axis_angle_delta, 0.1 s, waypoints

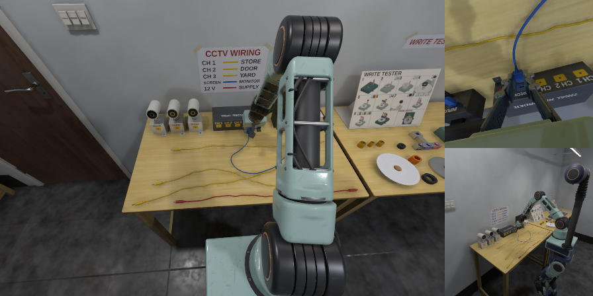R 642 -53 59, 43 0 -90, 0 100 0, 20. Base. Camera -4 130 738, 62 -4 -79, -7 -100 0

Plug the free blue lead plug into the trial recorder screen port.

position: 0.1 0.1 -0.2; rotation: -0.05 0.01 1.00 0.6; gripper: 0.0
base: 0.0 0.0 0.0
